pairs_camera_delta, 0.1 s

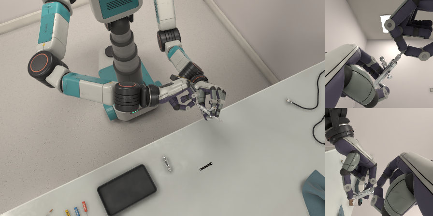R 106 -14 910, 77 55 32, 58 -82 3, 0, tips 17 39 104, 20 53 103, 7 32 71, -8 28 65, -17 31 56. L 153 19 943, 1 94 -35, -55 30 78, 21, tips 14 -29 122, 23 -65 123, 7 -66 123, -8 -29 64, -17 -31 56. Camera 1928, -1 -46 -89

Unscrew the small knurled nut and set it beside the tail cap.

R: position x=+2 y=-3 z=+1 rotation rx=-16.2 ry=-12.1 rz=-7.1 thumb thumb_x=+2 thumb_y=+12 thumb_z=-7 index index_x=+2 index_y=-9 index_z=-7 middle middle_x=+0 middle_y=+0 middle_z=+1 ring ring_x=+0 ring_y=+0 ring_z=-1 little little_x=+1 little_y=+0 little_z=+1 | L: position x=+0 y=-1 z=+0 rotation rx=+0.0 ry=+0.0 rz=+0.1 grip=-15 thumb thumb_x=+3 thumb_y=-23 thumb_z=-9 index index_x=-1 index_y=+10 index_z=-2 middle middle_x=-1 middle_y=+11 middle_z=-4 ring ring_x=+0 ring_y=+0 ring_z=-1 little little_x=+1 little_y=+0 little_z=+1
